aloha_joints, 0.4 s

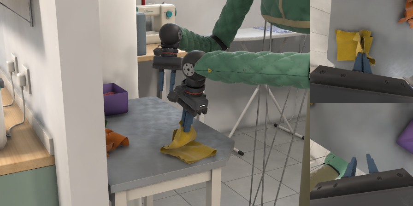R joints 6 34 -33 126 35 -92 -8, 535 -140 107, 16 22 -96, 82 -57 0, 30. L joints 29 54 -59 117 57 -72 69, 586 229 84, 6 -24 -97, 27 -93 25, 2. Torso joints 891. Base. Camera 1019 1442 560, -25 -92 -30, -96 27 -2
[0.514, 0.948, -1.025, 2.038, 0.996, -1.251, 1.210, 0.02, 0.109, 0.595, -0.585, 2.194, 0.615, -1.600, -0.136, 0.27, 0.891, 0.000, 0.000, 0.000]

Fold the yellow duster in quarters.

[0.513, 0.947, -1.026, 2.039, 0.994, -1.251, 1.211, 0.00, 0.109, 0.595, -0.584, 2.194, 0.615, -1.600, -0.136, 0.27, 0.891, 0.000, 0.000, 0.000]
